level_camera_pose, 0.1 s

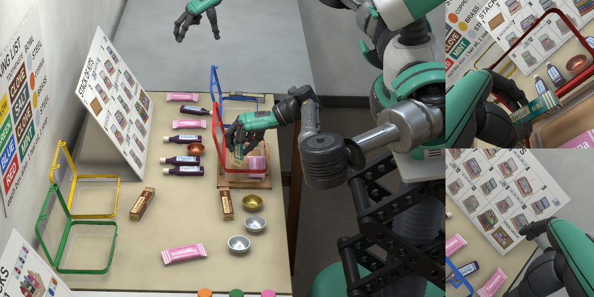R -61 839 1933, -8 100 -2, -94 -9 -33, 96, tips 15 -12 123, 23 106 124, 6 106 125, -10 40 66, -21 39 60. L 55 984 1552, -37 93 -9, 93 37 -4, 20, tips 15 -29 124, 24 -63 125, 7 -64 125, -10 -42 56, -22 -42 51. Base. Camera 1075, 1 54 84, 100 -1 0
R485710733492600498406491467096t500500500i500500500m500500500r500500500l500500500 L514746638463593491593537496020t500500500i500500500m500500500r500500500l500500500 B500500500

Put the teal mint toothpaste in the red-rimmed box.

Rl501499501 L514746647463592491593537496005t502480494i498511496m499509496l501500500
